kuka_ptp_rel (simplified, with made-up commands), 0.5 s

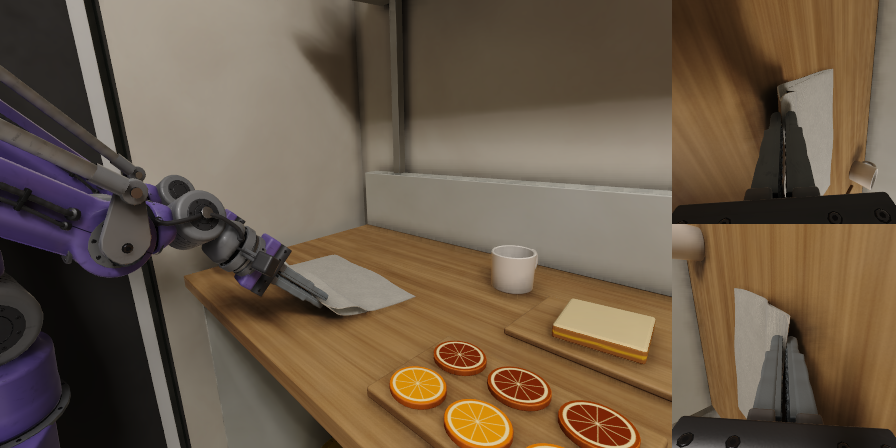R joints -56 22 122 -27 42 -61, 385 339 41, 58 44 -69, -55 -41 -73, 3. L joints 61 -9 132 32 45 -126, 239 530 41, 58 43 -69, 55 41 73, 3. Torso joints 283. Camera 505 -206 310, -14 96 -25, 99 13 -7

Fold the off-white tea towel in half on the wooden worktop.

R: PTP_REL {A1 -0.62, A2 -1.43, A3 3.04, A4 -0.59, A5 0.42, A6 0.73}
R: GRIP(4.7)
L: PTP_REL {A1 1.57, A2 -1.33, A3 2.46, A4 1.27, A5 0.86, A6 -1.83}
L: GRIP(0.0)
